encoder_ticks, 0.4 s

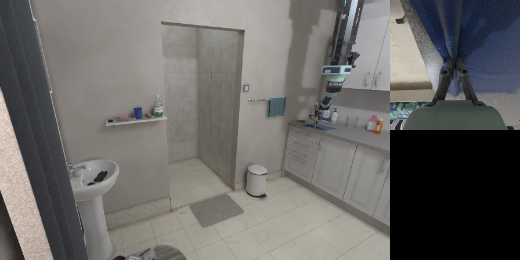R joints -41 43 38 0 -81 -49, 429 366 931, 1 0 -100, 100 0 1, 4. Torso joints 440. Base. Camera -1976 -1127 1630, 40 87 -30, 91 -42 0
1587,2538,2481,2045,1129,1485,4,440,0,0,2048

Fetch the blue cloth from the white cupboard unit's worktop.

1612,2511,2639,2096,1007,1559,0,440,0,0,2048
